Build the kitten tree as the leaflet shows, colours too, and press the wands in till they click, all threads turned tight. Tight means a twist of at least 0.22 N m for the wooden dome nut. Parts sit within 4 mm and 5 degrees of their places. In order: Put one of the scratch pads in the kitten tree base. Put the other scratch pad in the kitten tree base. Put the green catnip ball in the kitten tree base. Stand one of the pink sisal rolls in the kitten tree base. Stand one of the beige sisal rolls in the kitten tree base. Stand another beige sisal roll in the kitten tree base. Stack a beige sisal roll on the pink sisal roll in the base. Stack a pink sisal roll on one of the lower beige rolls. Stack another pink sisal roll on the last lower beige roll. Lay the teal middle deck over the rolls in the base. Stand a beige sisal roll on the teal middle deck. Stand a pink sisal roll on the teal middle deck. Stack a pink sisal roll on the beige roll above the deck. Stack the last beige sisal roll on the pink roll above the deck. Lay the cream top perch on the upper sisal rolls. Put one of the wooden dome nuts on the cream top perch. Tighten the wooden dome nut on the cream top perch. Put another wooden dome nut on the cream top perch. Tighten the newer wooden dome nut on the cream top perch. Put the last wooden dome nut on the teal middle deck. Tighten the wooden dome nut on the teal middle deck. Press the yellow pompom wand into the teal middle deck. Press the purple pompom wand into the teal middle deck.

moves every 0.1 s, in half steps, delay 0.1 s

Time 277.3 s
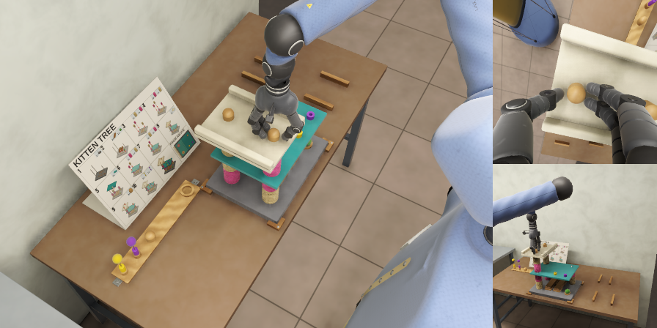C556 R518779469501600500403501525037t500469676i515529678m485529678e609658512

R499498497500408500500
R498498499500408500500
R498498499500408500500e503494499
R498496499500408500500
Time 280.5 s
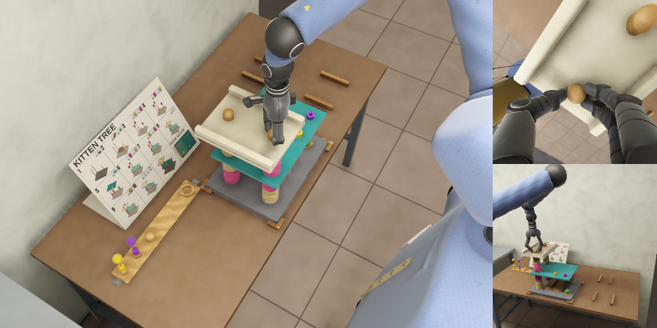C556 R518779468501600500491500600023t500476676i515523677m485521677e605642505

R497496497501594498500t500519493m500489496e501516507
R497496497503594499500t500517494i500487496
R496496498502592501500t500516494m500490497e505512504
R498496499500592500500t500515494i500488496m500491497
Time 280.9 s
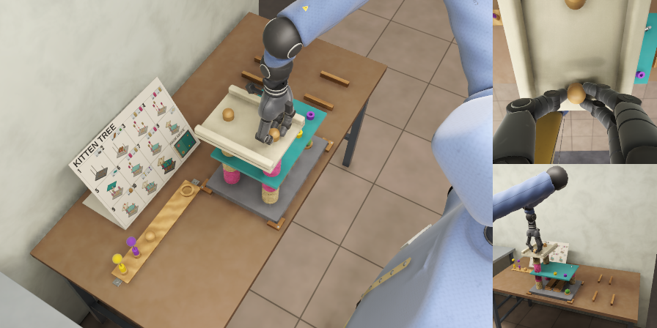C556 R517779468502600500559499581021t500477675i515522677m485519677e605645507

R498496499500594500500t500514495i500489497m500491497
R498496499501596498500t500513495m500492497e503518508
R498496499503596499500
R498496499503596499500t500513496i500490497m500493498e504514506
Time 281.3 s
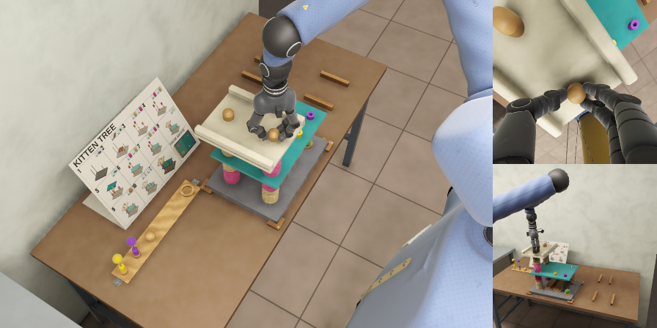C556 R516779468502600500599498513022t500477676i515522677m485520677e606648508

R500496500500598500500t500512496
R501498503500598500500e508514506
R502498501501596498500t500511496i500490497
R502496501501598498500i500491497m500493498
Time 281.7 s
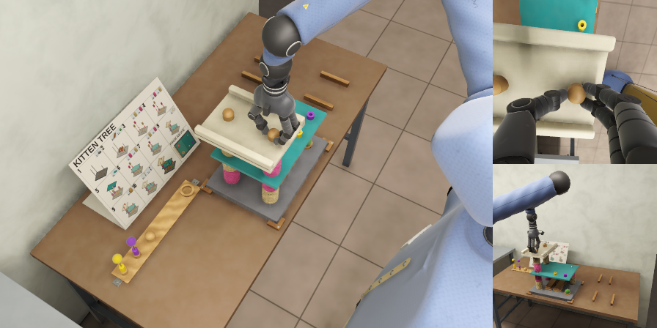C556 R516779469501600500582499443022t500477676i515523678m485520677e607651509

R502496501500598500500t500510497m500494498e510518507
R503498499502594501500e506498501
R503496499503590499500t500509497i500491497
R503496499501590498500e505508502
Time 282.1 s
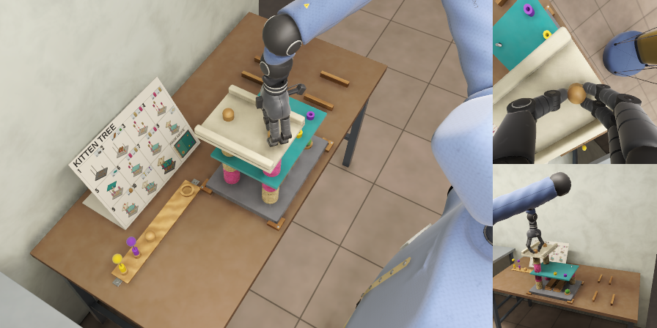C556 R516779469501600500523500403022t500477676i515523677m485521678e608653510

R503498499500592500500i500492498m500494498
R503496499500592500500t500508497e509510504
R503496497501592498500i500493498m500495498
R503498497501594498500
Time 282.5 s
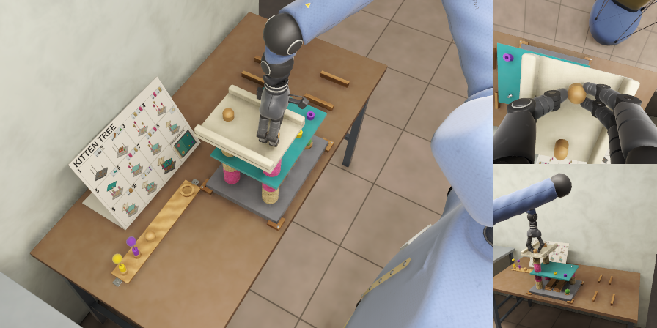C556 R517779470501600499456500410022t500477676i515523678m485521678e609654510

R502496496502592501500e508516506
R503496497502590501500
R502496496500592500500t500509496i500492497m500494498e505510502
R502496496501594498500
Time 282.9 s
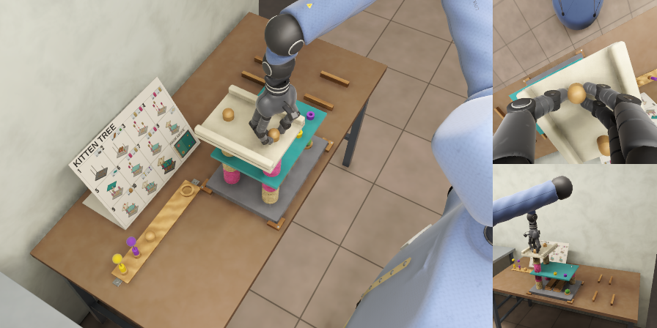C556 R518779469500600500408500461022t500477676i515523678m485521677e610657511

R502496496501592498500
R500496496500594500500t500510496i500490497m500492498e505514504
R500496496500594500500t500505498i500496499m500497499
R501496494500592500500t500501500i500501500m500501500e503512503
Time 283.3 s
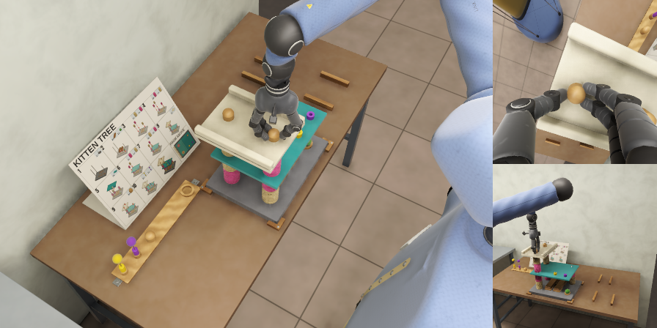C556 R518779469501600500403501522022t500477676i515522677m485520677e610659512

R500496496501574498500t500499500i500502500m500503500
R500496496501536498500t500498500i500503500m500504500
R500496496500510500500t500497500i500504500m500504500
Rt500497500i500504500m500504500
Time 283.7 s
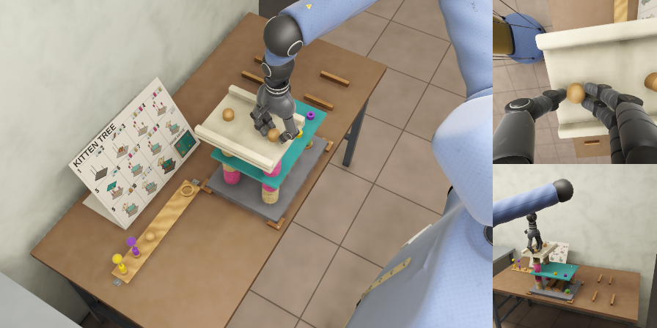C556 R518779469501600500426501568028t500474676i515525678m485523677e609661512

hold
R502498496502482501500t500498500m500503500
R501498498500444500500t500498500m500503500e504498500
R499498497500416500500
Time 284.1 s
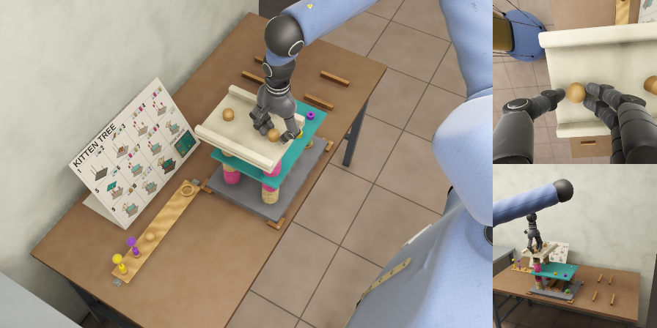C556 R518779469501600500420500559034t500471676i515529678m485527677e610661512

R498496499500408500500m500502501e503496499
R500496500500408500500t500499501e503492497
R500496500500408500500
R499498497500408500500t500499500e503494499
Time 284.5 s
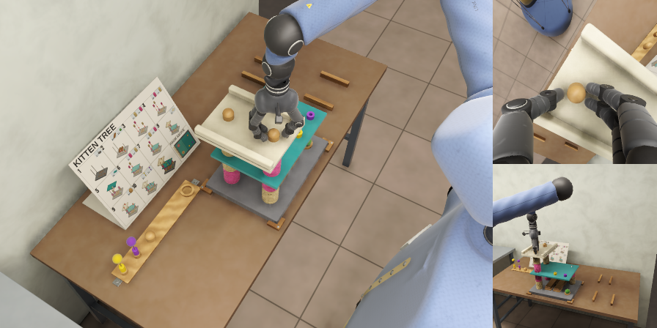C556 R518779469501600500400501494037t500470677i515529678m485530678e609658512

R499498497500408500500
R496496498500408500500e501492498
R496498498500408500500
R499498497500410500500e501492498
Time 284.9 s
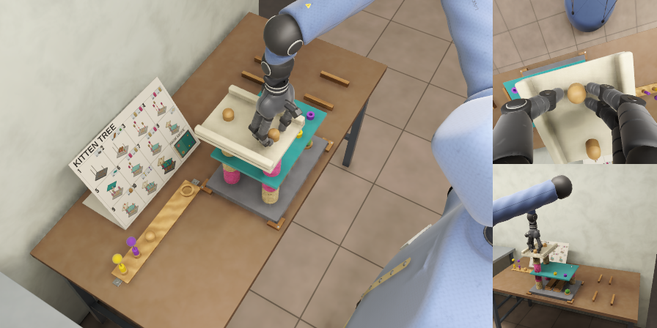C556 R517779470501600500429501430038t500469676i515529678m485530678e609656511

R499496497500408500500
R497496497499408502500e500488496
R497498497500408500500
R498496495500408500500
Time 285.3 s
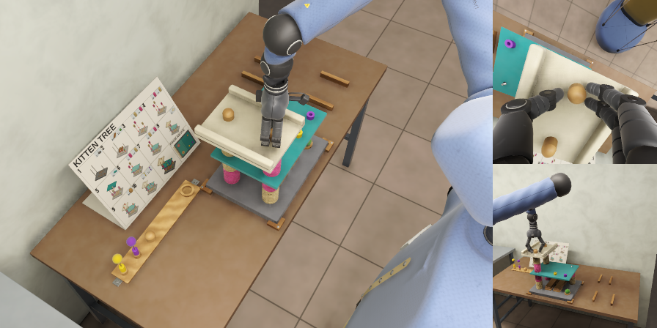C556 R517779470501600500491500400038t500469676i515529678m485530678e608654510

R498496495500406500500e499494497
R498498495500406500500
R499498493500404500500e497490497
R501496494499404502500
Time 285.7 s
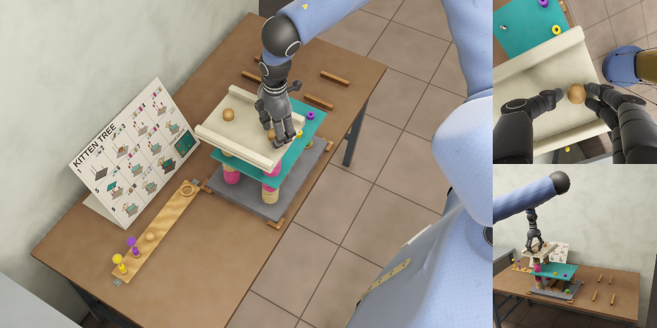C556 R516779469502600500559499419038t500469676i515529678m485530678e606651509

R501496494499404502500e500488496
R501498494500402500500
R500498496500404500500
R500498496500404500500e500490496
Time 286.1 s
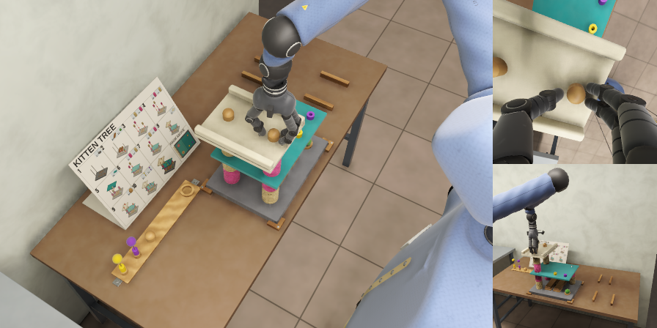C556 R516779469502600500598498480038t500469676i515529678m485530678e605648508

R502496495500404500500
R502496495500404500500e502488496
R502496495499404502500
R502496495499404502500e502488495
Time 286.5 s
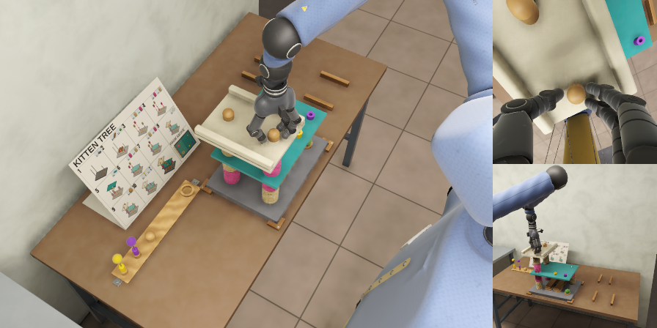C556 R517779468502600500586499552038t500469676i515529678m485530678e604645506

R503498497500406500500
R502498496500406500500t500504501i500496501m500495500
R502498496500408500500e502490496
R503498497500408500500t500505500i500496500m500494500
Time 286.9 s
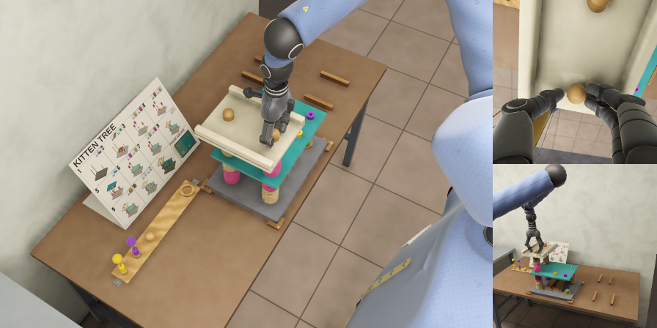C556 R517779468501600500530499595034t500471677i515528678m485528678e604642505

R503496499500408500500i500499500m500499500e502488495
R503496499500416500500t500509497i500493498m500494498
R502496496500478500500t500516494i500487496m500488496
R500498496500550500500t500520493i500484495m500485495e504512506
